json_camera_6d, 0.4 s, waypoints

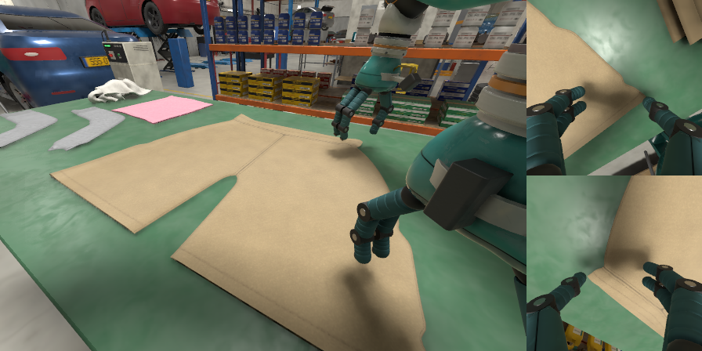R 220 -106 466, -8 81 59, -93 15 -33, 80, tips 0 -49 146, 12 48 147, -12 48 147. L 126 101 169, 0 83 56, 27 54 -80, 81, tips 0 49 145, 12 -49 147, -12 -48 147. Base. Head 0 34. Camera 1050, 0 -83 -56
{"right": {"position": [0.220, -0.106, 0.466], "rotation": [0.353, 0.572, -0.740, -0.932, 0.147, -0.330], "gripper": 0.080, "thumb": [0.000, -0.049, 0.146], "index": [0.012, 0.048, 0.147], "middle": [-0.012, 0.048, 0.147]}, "left": {"position": [0.126, 0.101, 0.169], "rotation": [0.964, -0.149, 0.219, 0.265, 0.544, -0.796], "gripper": 0.081, "thumb": [0.000, 0.049, 0.145], "index": [0.012, -0.049, 0.147], "middle": [-0.012, -0.048, 0.147]}, "base": [0.000, 0.000, 0.000], "head": [0.000, 0.600]}

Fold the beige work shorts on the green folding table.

{"right": {"position": [0.218, -0.102, 0.462], "rotation": [0.734, 0.443, -0.515, -0.675, 0.393, -0.624], "gripper": 0.080, "thumb": [0.000, -0.049, 0.146], "index": [0.012, 0.048, 0.147], "middle": [-0.012, 0.048, 0.147]}, "left": {"position": [0.128, 0.099, 0.171], "rotation": [0.997, 0.045, -0.065, -0.079, 0.562, -0.823], "gripper": 0.080, "thumb": [0.000, 0.050, 0.145], "index": [0.012, -0.049, 0.147], "middle": [-0.012, -0.048, 0.147]}, "base": [0.000, 0.000, 0.000], "head": [0.002, 0.600]}
